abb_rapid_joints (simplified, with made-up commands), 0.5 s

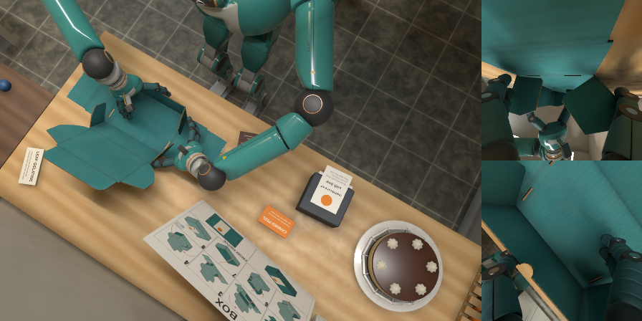R joints 93 39 -85 86 -76 66 -84, 465 -3 36, -10 26 -96, 82 -53 -22, 119, tips 0 -69 145, 12 67 147, -12 68 146. L joints 73 54 -74 69 -39 64 -1, 516 127 29, -14 -77 -62, 99 -16 -2, 126, tips 0 89 138, 12 -82 142, -12 -82 142. Torso joints 479. Base. Camera 636 465 1105, -17 -13 -98, -57 82 -1
T_ROB_R: MoveAbsJ [93.4,38.7,-85.2,86.3,-76.4,65.7,-83.6], v10, fine, tool0;
T_ROB_R: g_MoveTo 119.2;
T_ROB_R: Set_thumb [0.0,-68.9,145.3];
T_ROB_R: Set_index [11.5,67.1,146.5];
T_ROB_R: Set_middle [-11.5,67.8,146.3];
T_ROB_L: MoveAbsJ [72.7,54.1,-74.4,68.8,-39.0,64.4,-0.7], v10, fine, tool0;
T_ROB_L: g_MoveTo 126.1;
T_ROB_L: Set_thumb [0.0,88.5,137.5];
T_ROB_L: Set_index [11.5,-81.9,142.4];
T_ROB_L: Set_middle [-11.5,-82.0,142.2];
Set_torso [478.7];
Set_base [0.0,0.0,0.0];

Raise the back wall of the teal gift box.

T_ROB_R: MoveAbsJ [92.1,38.6,-84.9,84.9,-75.4,65.5,-85.6], v20, fine, tool0;
T_ROB_R: g_MoveTo 116.4;
T_ROB_R: Set_thumb [0.0,-65.9,146.3];
T_ROB_R: Set_index [11.5,67.5,146.4];
T_ROB_R: Set_middle [-11.5,67.8,147.3];
T_ROB_L: MoveAbsJ [67.4,60.6,-71.7,84.2,-37.4,51.6,2.3], v150, fine, tool0;
T_ROB_L: Set_thumb [0.0,79.6,142.8];
T_ROB_L: Set_index [11.5,-82.4,142.3];
T_ROB_L: Set_middle [-11.5,-81.7,142.2];
Set_base [-0.1,-0.1,0.0];
